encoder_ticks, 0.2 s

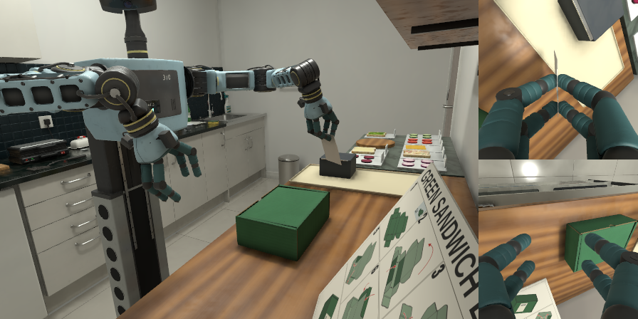R joints 74 86 -75 130 100 -67 -47, 390 -229 1052, 15 40 -91, 0 92 40, 60, tips 19 -38 131, 19 38 131, -19 37 131, -19 -38 131. L joints 87 50 -85 96 65 -98 -84, 549 306 1061, 21 35 -91, 56 72 41, 0, tips 19 5 131, 19 -7 131, -19 -6 130, -19 6 130. Torso joints 770. Base. Camera 808 -658 1247, -51 82 -25, 85 52 -6
2886,3028,1200,3530,3186,1281,1518,60,19,-38,131,19,38,131,-19,37,131,-19,-38,131,3040,2615,1076,3138,2786,930,1096,0,19,5,131,19,-7,131,-19,-6,130,-19,6,130,770,0,0,2048

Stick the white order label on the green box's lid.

2885,3029,1200,3530,3186,1282,1517,60,19,-39,131,19,38,131,-19,38,132,-19,-38,131,3049,2522,1073,3153,2815,952,1031,0,19,-5,126,19,8,124,-19,8,123,-19,-8,123,770,0,0,2048
